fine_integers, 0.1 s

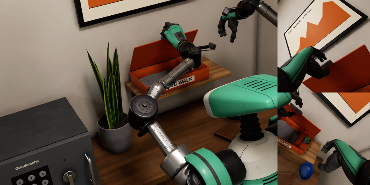R 518 -282 429, 15 -1 -99, 99 -8 15, 45, tips 15 17 124, 23 76 126, 6 76 126, -10 40 66, -21 39 59. L 653 -83 453, 91 -7 -41, -41 3 -91, 32, tips 15 -22 124, 23 -69 125, 6 -69 125, -10 -40 66, -21 -39 60. Base. Camera -691 766 1075, 78 -39 -48, -50 -86 -11
51817,-28201,42860,22248,20504,1529,4473,1465,1674,12433,2336,7646,12573,607,7648,12572,-982,4040,6588,-2125,3919,5948,65261,-8251,45260,-14610,15825,-10242,3159,1509,-2226,12436,2328,-6904,12506,641,-6867,12459,-991,-4000,6611,-2116,-3889,5993,0,0,0

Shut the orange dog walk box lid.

51782,-28201,42869,22247,20499,1531,4515,1475,1621,12434,2333,7643,12575,602,7713,12568,-984,4027,6529,-2105,3910,5952,63241,-8089,44113,-14632,15840,-10213,3329,1497,-2160,12438,2320,-7051,12496,642,-7018,12468,-999,-4003,6572,-2092,-3952,5937,7,11,2
